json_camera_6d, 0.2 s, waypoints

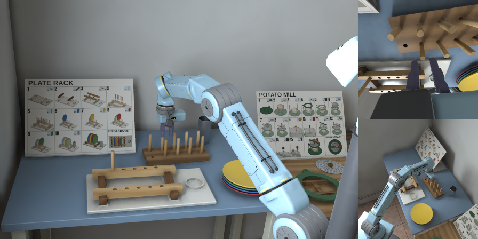R -57 53 1521, -7 91 41, 92 -10 38, 21. Camera 1638, 6 -91 -40
{"arm": {"position": [-0.057, 0.053, 1.521], "rotation": [-0.386, -0.401, 0.831, 0.920, -0.099, 0.380], "gripper": 0.021}}

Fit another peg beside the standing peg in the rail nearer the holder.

{"arm": {"position": [-0.058, 0.059, 1.524], "rotation": [-0.385, -0.394, 0.835, 0.921, -0.105, 0.375], "gripper": 0.021}}
